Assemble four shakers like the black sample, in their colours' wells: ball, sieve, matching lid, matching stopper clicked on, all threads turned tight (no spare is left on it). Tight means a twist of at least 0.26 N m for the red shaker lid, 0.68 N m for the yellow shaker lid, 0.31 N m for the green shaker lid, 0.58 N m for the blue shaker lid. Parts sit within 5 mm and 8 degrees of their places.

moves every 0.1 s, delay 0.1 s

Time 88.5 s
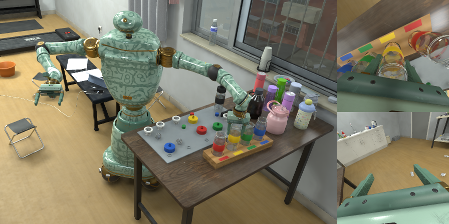C532 R351715596506529405400500494110e312684710 L602739580500600500401500511061e577680648

L500505500
L500504501
L500505501
L500505500
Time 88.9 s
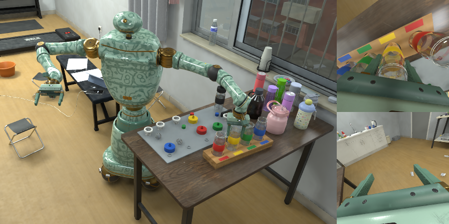C532 R351715596506529405400500494110e312684710 L602742580500600500401500511061e577681648

L500505500
L500505500
L499505501
L499505501
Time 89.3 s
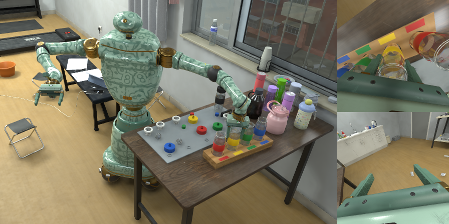C532 R351715596506529405400500494110e312684710 L602744580500600500401500511061e577682647

L500503501
L500499500
hold
hold
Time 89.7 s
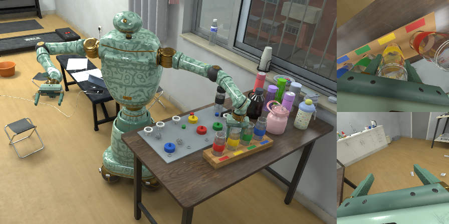C532 R351715596506529405400500494110e312684710 L602744580500600500401500511061e577682647

hold
hold
hold
L500500501500500500523
hold
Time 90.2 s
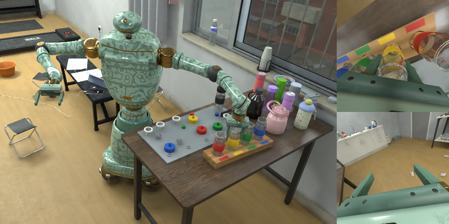C532 R351715596506529405400500493110e312684710 L602744580500600500401500511061e577682647

hold
L500499500
hold
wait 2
L500486501
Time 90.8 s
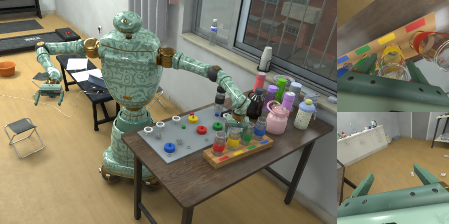C532 R351715596506529405400500494110e312684710 L602744580500600500401500511084e577682647

L501471501
L501456503500503500500
L502451509500506500500
L504456524500508500500
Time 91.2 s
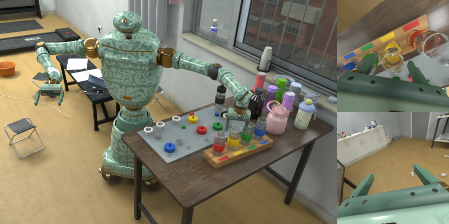C532 R351715596506529405400500494110e312684710 L602731581500600500401500514084e577679648

L507468539500509500500
L510485550500511500500
L510501556501511501500
L510510557501511501500
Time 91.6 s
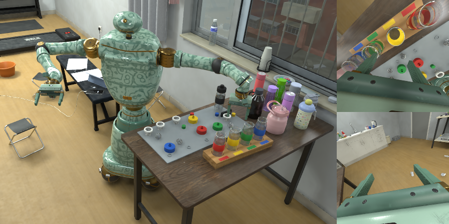C532 R351715596506529405400500493110e312684710 L605721597501600499404501527084e584676663

L510512558501510501500e508500558
L510514557501510500500e504504555
L510517556500511500500e500506553
L509525551500511501500e497507548
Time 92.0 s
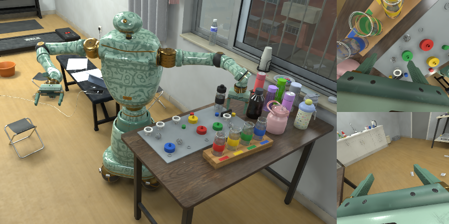C532 R351714596506529405400500494110e312684710 L608726620501600499409501541084e587676687

L508535545501510501500e495511539
L506542532501510500500e495516527
L504546521501509500500
L502540510500507500500
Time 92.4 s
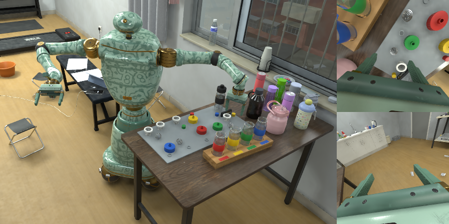C532 R351715596506529405400500493110e312684710 L611741637500600500416500555084e585681703

L501530504500504500500
L500516501
hold
hold
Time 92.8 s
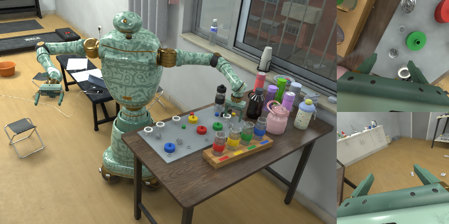C532 R351715596506529405400500493110e312684710 L611752638500600500419500559084e585684704

hold
L499509501500500500480
L497518501e500507498
L498525500e500509497
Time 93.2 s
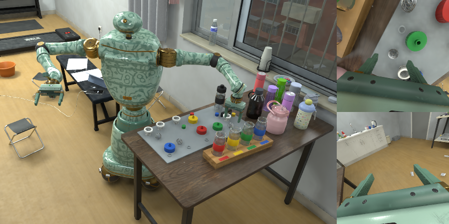C532 R351715596506529405400500494110e312684710 L611754639500600500419500559065e585685704

L499527500e500509496
L500524500e500507497
L500517500
L500508500
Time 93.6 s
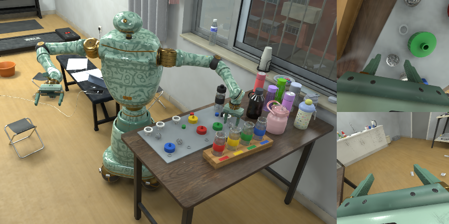C532 R351715596506529405400500493110e312684710 L610765639500600500419500559064e585688703

hold
hold
hold
L500500500500500500460
L500500500500500500460
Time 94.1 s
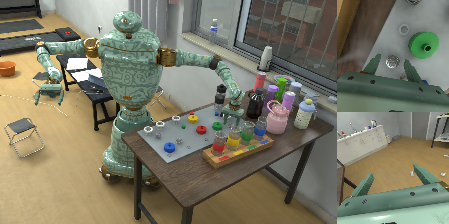C532 R351715596506529405400500494110e312684710 L610766639500600500419500559064e585689702

L500500500500500500460
L500499500500500500465
hold
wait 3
L500487501
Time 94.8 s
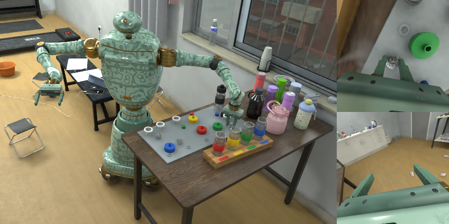C532 R351715596506529405400500494110e312684710 L610766639500600500419500559033e585689702

L499473499500499500500
L497460494500496500500e501490501
L493454486500493500500e502487496
L488455475500492500500e504487484
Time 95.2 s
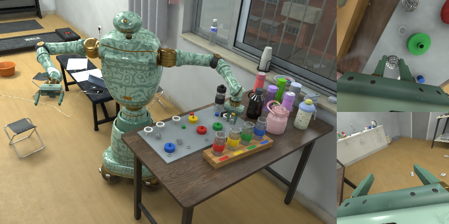C532 R351715596506529405400500494110e312684710 L609754637500600499417501556033e585684703

L484462464501492501500
L481468457501492501500
L480471454500491500500
L479472454500491500500
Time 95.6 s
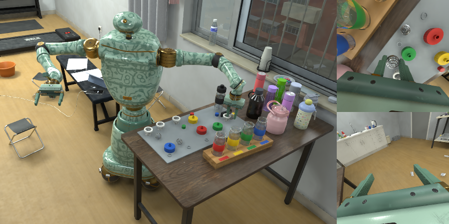C532 R351715596506529405400500494110e312684710 L604740624500600500412500547033e587680694

L479472454500492500500
L480472454500492500500
L480472454499492500500
L480473455499492500500
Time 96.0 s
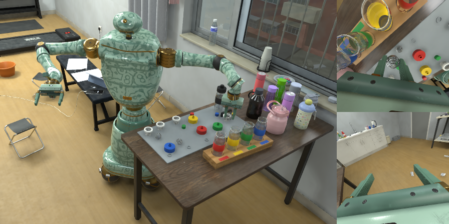C532 R351715596506529405400500494110e312684710 L596728605500600501407500536033e587677675

L480473455500492500500
L480472455500492500500e482492452
L480473454499492500500e478487453
L480482454499492499500
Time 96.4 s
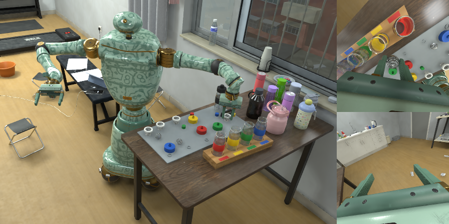C532 R351715596506529405400500494110e312684710 L588717585499600501403499525033e581675655

L481496457500492499500
L487519470500493499500
L494536485499494499500
L500537496
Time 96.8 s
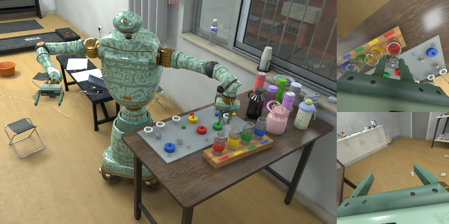C532 R351715596506529405400500494110e312684710 L581716568500600501401499514033e570672638

L501528500
L501515501
hold
L501500501
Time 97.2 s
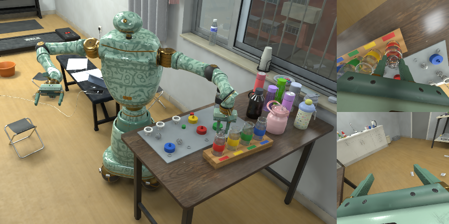C532 R351715596506529405400500494110e312684710 L581728567500600500401500511033e571677638

hold
hold
hold
L500499501500500500527
hold
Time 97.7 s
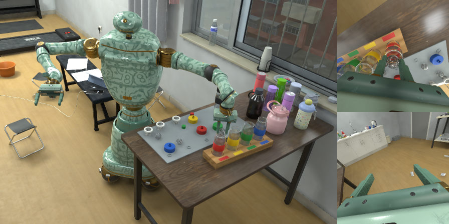C532 R351715596506529405400500494110e312684710 L581728567500600500401500511033e571677639

hold
L500500500
hold
hold
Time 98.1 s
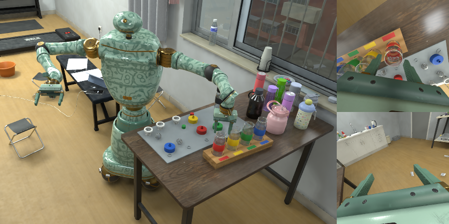C532 R351715596506529405400500494110e312684710 L581728567500600500401500511060e571677639

hold
hold
hold
hold
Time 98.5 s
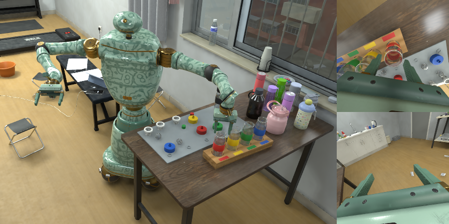C532 R351715596506529405400500494110e312684710 L581728567500600500401500511060e571677639

L500487501500498500516
L501474504500496500500
L505469516500493500500
L509474530500490501500
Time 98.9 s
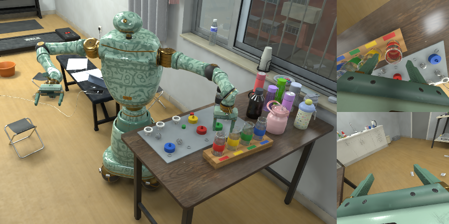C532 R351715596506529405400500494110e312684710 L581723568500600500400500508076e571675639

L514490543500488501500
L516507549500487500500
L517516552501487500500
L516517552501487501500
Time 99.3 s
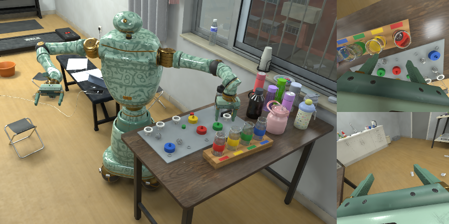C532 R351715596506529405400500493110e312684710 L586718583501600499400500492076e581675655

L516518552501487501500
L516518552501487501500e512507551
L516518552501487501500
L517518552500487501500
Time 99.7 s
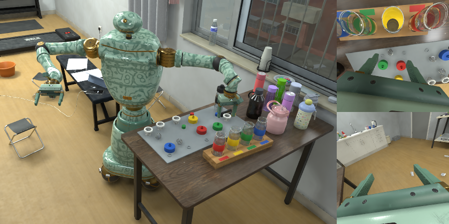C532 R351715596506529405400500493110e312684710 L592725604501600500403500474076e587677676

L517518552500487500500
L516518552501487500500e497504548
L516517552501487501500e494506545
L516517551500487501500e491508544
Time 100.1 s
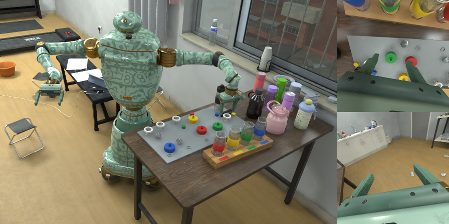C532 R351715596506529405400500493110e312684710 L598733626501600500410500456076e587679697

L516518552501487500500e488508544
L515517551501487500500e486509541
L515517550500488500500e485508537
L514517544500489500500e485509532
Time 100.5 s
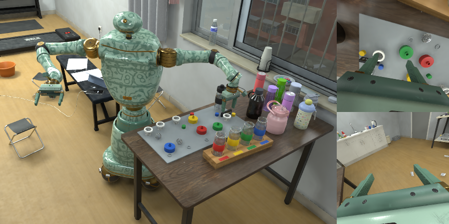C532 R351715596506529405400500493110e312684710 L604740647500600500420500440076e582683715

L509519529500492500500
L504520513500495500500
L501514504
hold
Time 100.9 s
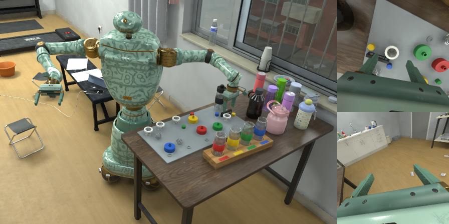C532 R351715596506529405400500494110e312684710 L608748660500600499428500431076e577687725

L500500500
hold
hold
hold
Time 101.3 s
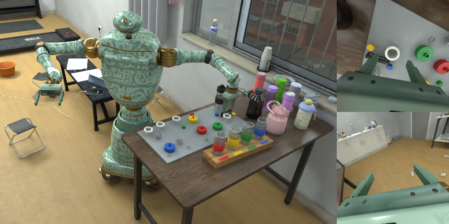C532 R351715596506529405400500494110e312684710 L608749660500600500428500431076e577687725

L501508501
L502517501e500512496
L502523500e499515497
L501525500e499513497
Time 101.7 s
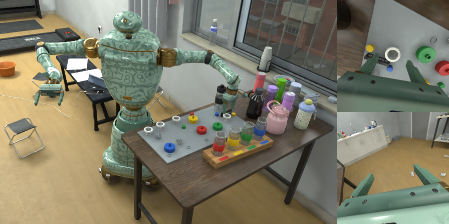C532 R351715596506529405400500493110e312684710 L608754660500600500428500431076e577691724

L500521501e499512497
L500516500
L500508500
hold
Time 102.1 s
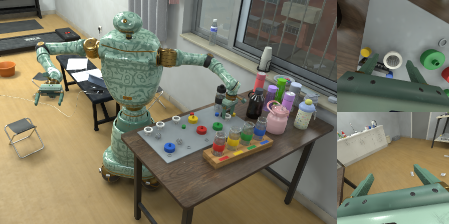C532 R351715596506529405400500493110e312684710 L608761660500600500428500431076e576694723

hold
hold
L500499500500500500460
L500499500500500500460
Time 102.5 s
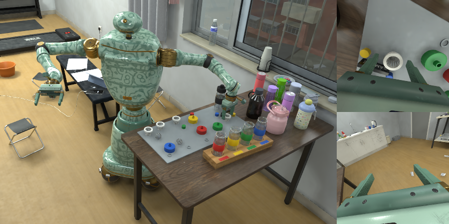C532 R351715596506529405400500494110e312684710 L608762660500600499428500431076e576695723

L500499500500500500460
L500500500500500500490
L500500500500500500490
L500500500500500500490
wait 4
L500487500
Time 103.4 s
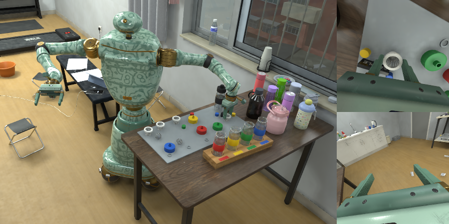C532 R351715596506529405400500494110e312684710 L608762660500600500428500431049e576695723

L499473497500501500500
L494467483500503500500e508483491
L489468467501505500500e513485478
L486471456501507500500e516486468
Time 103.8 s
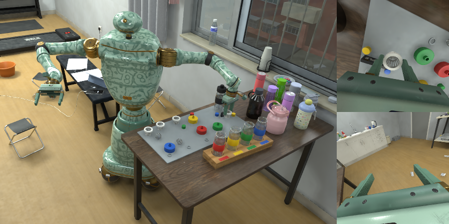C532 R351714596506529405400500494110e312684710 L607752655500600499426500433049e578690722

L485474452500507500500e516485462
L484474451500507500500e514488459
L484475451500506500500
L484475450499506500500
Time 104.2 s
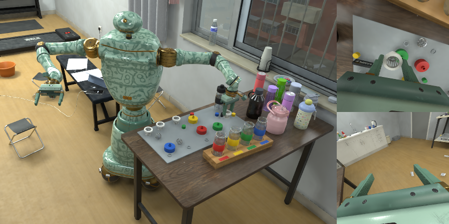C532 R351715596506529405400500494110e312684710 L601741636500600500420501440049e584684708

L484475451499507501500
L484474452500507500500e503493455
L484474452500506500500e500495452
L484475451499506500500
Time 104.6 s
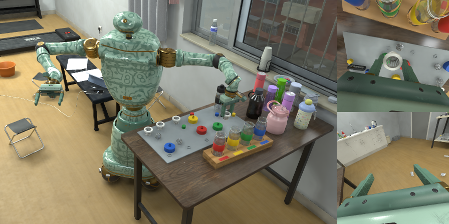C532 R351715596506529405400500494110e312684710 L595731615500600500414500448049e587679689

L484475451499507500500
L484475452500507499500
L484474452500506499500
L484474451499506500500
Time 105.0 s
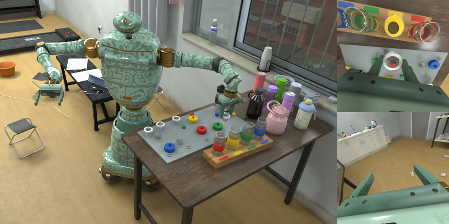C532 R351715596506529405400500494110e312684710 L589720594500600501410500456049e585677668

L484475451499507500500
L485481451499507499500e472488449
L485491454499506499500e470489454
L490513468499505499500e479500471
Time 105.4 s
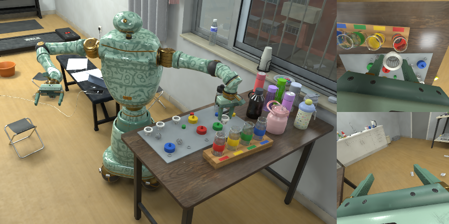C532 R351715596506529405400500494110e312684710 L582712574499600501406499465049e576673646

L496534485499504499500e493511489
L501537496e502512501
L502529500
L501515501
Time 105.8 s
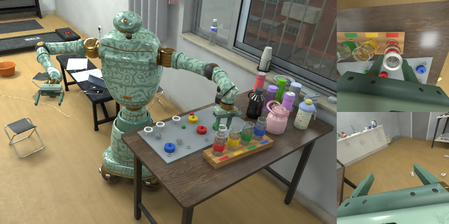C532 R351715596506529405400500493110e312684710 L580724567500600500405500470049e571675638

hold
L501500501
hold
hold
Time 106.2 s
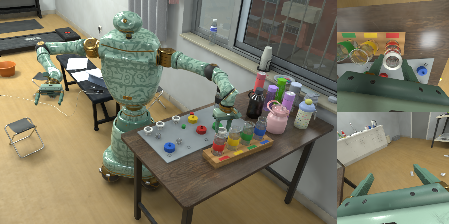C532 R351715596506529405400500494110e312684710 L581726567500600500405500469049e571676639

L500501501
L501503502
L501504501
L500504501
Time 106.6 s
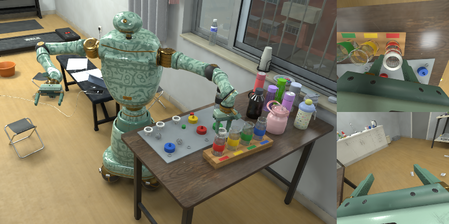C532 R351715596506529405400500494110e312684710 L581727568500600500405500469049e571676639

L500504500
L500504501
L500504500
L500504500
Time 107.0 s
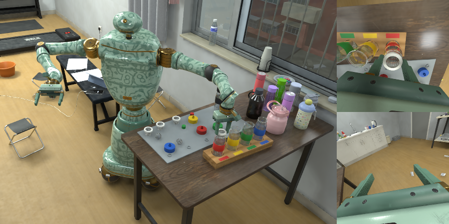C532 R351715596506529405400500493110e312684710 L581729568500600500405500470049e571677639

hold
L500500500
L501500500
hold
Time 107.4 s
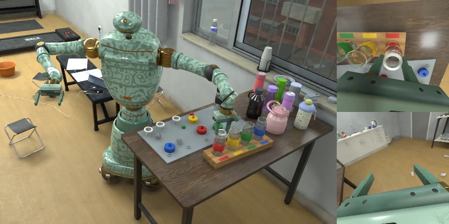C532 R351715596506529405400500494110e312684710 L581729567500600500405500470049e571677639

hold
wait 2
L500500501500500500523
hold
hold
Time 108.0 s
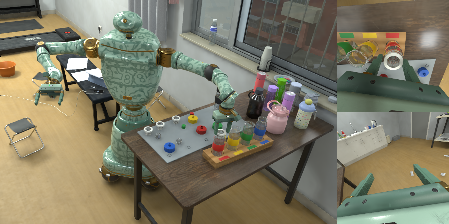C532 R351715596506529405400500493110e312684710 L581729568500600500405500470069e571677639

hold
hold
hold
hold
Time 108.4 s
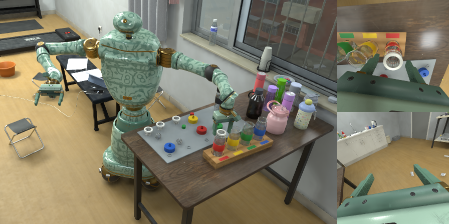C532 R351715596506529405400500494110e312684710 L581729568500600500405500470072e571677639

L500488504500500500513
L498479510
L494484526
L489498542
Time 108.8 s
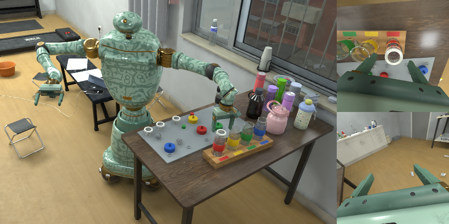C532 R351715596506529405400500494110e312684710 L580724570500600500405500469085e573676641

L488506553
L486507555
L486507555
L486508555
